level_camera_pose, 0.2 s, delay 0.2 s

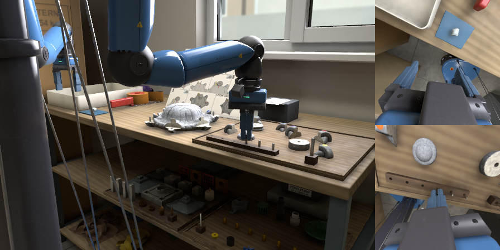R 159 245 827, 0 100 0, 96 0 -29, 5. L -491 175 1285, 0 100 0, 90 0 -44, 94. Base. Camera 296, 0 25 97, 100 1 0
R540561457500600500596500471005 L377544571500600500590500456094 B500500500

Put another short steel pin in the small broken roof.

R533554462500600500596500471000
